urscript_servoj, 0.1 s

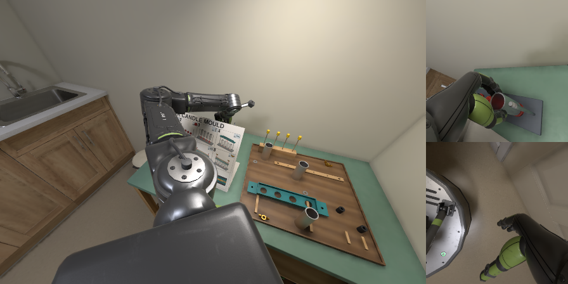R joints 20 28 -109 31 105 -22 23, 123 -332 438, -71 23 -67, 61 -28 -74, 96, tips 15 -12 123, 21 106 124, 4 106 125, -13 107 122, -28 104 102. L joints 83 102 -94 98 53 -78 95, 299 677 956, 2 -1 -100, 2 -100 1, 33, tips 15 -22 124, 24 -70 125, 6 -69 125, -10 -43 56, -22 -42 51. Torso joints 450. Base. Head 73 42. Camera 45 82 1426, 22 71 -67, 96 -29 0
servoj([0.3475, 0.4866, -1.9000, 0.5364, 1.8391, -0.3787, 0.3948]) # right
rq_move(0) # right
set_thumb([0.015, -0.012, 0.123]) # right
set_index([0.021, 0.106, 0.124]) # right
set_middle([0.004, 0.106, 0.125]) # right
set_ring([-0.013, 0.107, 0.122]) # right
set_little([-0.028, 0.104, 0.102]) # right
servoj([1.4466, 1.7734, -1.6493, 1.7077, 0.9168, -1.3617, 1.6654]) # left
rq_move(167) # left
set_thumb([0.015, -0.022, 0.124]) # left
set_index([0.024, -0.070, 0.125]) # left
set_middle([0.006, -0.069, 0.125]) # left
set_ring([-0.010, -0.043, 0.056]) # left
set_little([-0.022, -0.042, 0.051]) # left
set_torso([0.450])
set_base([0.000, 0.000, 0.0000])
set_head([1.2727, 0.7303])

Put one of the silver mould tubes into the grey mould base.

servoj([0.3471, 0.4864, -1.8995, 0.5360, 1.8396, -0.3787, 0.3938]) # right
servoj([1.4348, 1.7689, -1.6634, 1.7037, 0.9123, -1.3411, 1.6823]) # left
rq_move(206) # left
set_thumb([0.016, -0.039, 0.120]) # left
set_index([0.023, -0.062, 0.123]) # left
set_middle([0.006, -0.061, 0.123]) # left
set_little([-0.021, -0.042, 0.051]) # left
set_base([0.000, 0.000, 0.0001])
